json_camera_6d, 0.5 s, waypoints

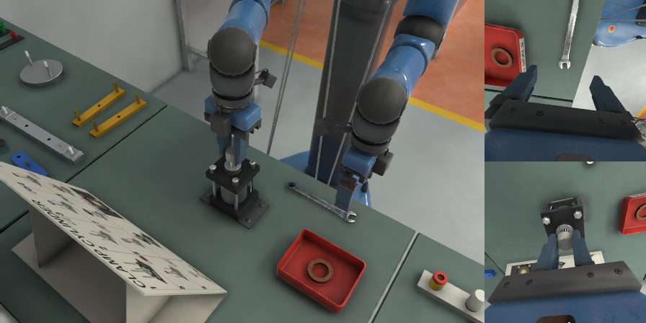R -19 -19 806, -1 69 72, 81 43 -40, 27. L 227 51 825, 1 67 74, 60 -60 54, 94. Base. Camera 1599, -1 -67 -74
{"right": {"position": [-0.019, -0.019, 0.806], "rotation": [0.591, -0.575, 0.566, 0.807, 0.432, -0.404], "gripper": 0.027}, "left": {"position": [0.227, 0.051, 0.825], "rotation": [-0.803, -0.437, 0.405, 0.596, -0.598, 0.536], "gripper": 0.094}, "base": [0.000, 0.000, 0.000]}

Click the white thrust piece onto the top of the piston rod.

{"right": {"position": [-0.018, -0.011, 0.815], "rotation": [0.592, -0.576, 0.564, 0.806, 0.432, -0.404], "gripper": 0.000}, "left": {"position": [0.226, 0.052, 0.825], "rotation": [-0.803, -0.437, 0.406, 0.596, -0.597, 0.537], "gripper": 0.094}, "base": [0.000, 0.000, 0.000]}
